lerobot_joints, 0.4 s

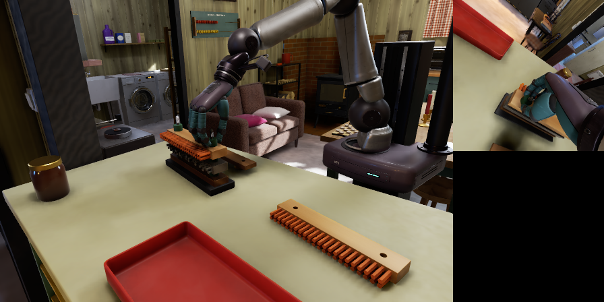R joints 53 18 44 97 -7 34 -10, 569 -101 1080, 0 0 -100, 100 0 0, 18, tips 15 31 124, 21 64 125, 4 64 125, -13 59 121, -28 61 109. Torso joints 655. Base. Camera 916 449 1294, -54 -77 -35, -81 59 -4
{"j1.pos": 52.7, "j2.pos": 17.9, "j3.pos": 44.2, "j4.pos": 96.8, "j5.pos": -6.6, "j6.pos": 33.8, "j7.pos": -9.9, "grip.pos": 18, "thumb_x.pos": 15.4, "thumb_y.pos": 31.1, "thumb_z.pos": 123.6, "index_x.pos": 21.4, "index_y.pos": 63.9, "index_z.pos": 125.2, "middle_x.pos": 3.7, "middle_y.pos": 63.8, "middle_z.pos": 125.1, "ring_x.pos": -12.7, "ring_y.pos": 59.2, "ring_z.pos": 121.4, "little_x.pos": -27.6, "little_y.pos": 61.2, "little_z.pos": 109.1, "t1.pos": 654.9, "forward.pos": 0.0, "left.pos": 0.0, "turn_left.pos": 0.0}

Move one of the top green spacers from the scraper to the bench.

{"j1.pos": 53.3, "j2.pos": 16.7, "j3.pos": 44.8, "j4.pos": 94.7, "j5.pos": -5.4, "j6.pos": 36.9, "j7.pos": -10.5, "grip.pos": 3, "thumb_x.pos": 16.4, "thumb_y.pos": 42.1, "thumb_z.pos": 120.7, "index_x.pos": 20.4, "index_y.pos": 56.9, "index_z.pos": 123.2, "middle_x.pos": 3.7, "middle_y.pos": 59.8, "middle_z.pos": 123.1, "ring_x.pos": -12.8, "ring_y.pos": 59.1, "ring_z.pos": 121.4, "little_x.pos": -27.6, "little_y.pos": 60.2, "little_z.pos": 109.1, "t1.pos": 654.9, "forward.pos": 0.1, "left.pos": 0.0, "turn_left.pos": 0.0}
